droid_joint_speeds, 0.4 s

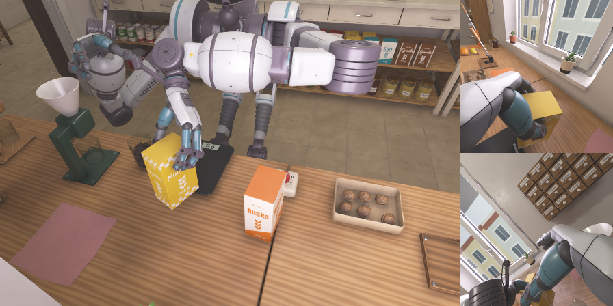R joints 71 37 8 140 -123 72 -89, 633 -183 343, 39 91 -17, 91 -35 20, 119, tips 21 -14 152, 30 130 154, 6 130 155. L joints 142 30 -91 114 55 -107 156, 785 27 193, 57 -24 -78, -39 -92 0, 63, tips 21 -16 153, 30 -99 154, 5 -100 154. Torso joints 269. Camera 1227 348 697, -67 -25 -70, -29 95 -5

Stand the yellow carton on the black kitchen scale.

[-0.01, 0.00, 0.00, 0.00, 0.00, 0.00, 0.00, 0.00, 0.000, 0.000, 0.000, 0.000, 0.000, 0.000, 0.000, 0.000, 0.000, 0.03, 0.25, 0.11, 0.65, 0.10, 0.06, -0.02, 0.59, 0.000, 0.000, 0.000, 0.000, 0.000, 0.000, 0.000, 0.000, 0.000, 0.002]
